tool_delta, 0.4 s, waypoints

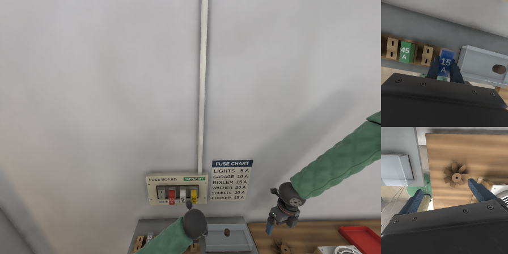R 407 643 385, 0 100 0, 96 0 27, 110. L 12 673 383, -1 92 39, 100 0 3, 24. Camera 1667, 0 35 94, 100 0 0

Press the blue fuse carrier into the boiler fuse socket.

R500500500500500500500 L523447455500552500476
